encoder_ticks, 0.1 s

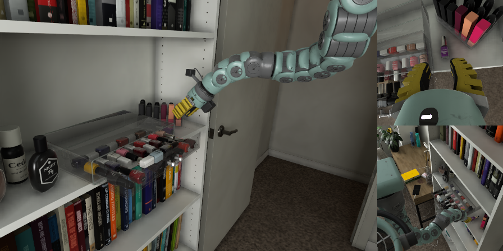R joints -20 -1 28 24 43 -17 30, 660 -7 94, 65 11 -75, 4 -99 -11, 40. Torso joints 975. Camera 195 682 348, 51 -79 -34, -83 -55 6
1819,2037,2372,2323,2541,1853,2394,40,975

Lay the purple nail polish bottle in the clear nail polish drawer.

1816,2049,2368,2301,2598,1860,2305,38,975
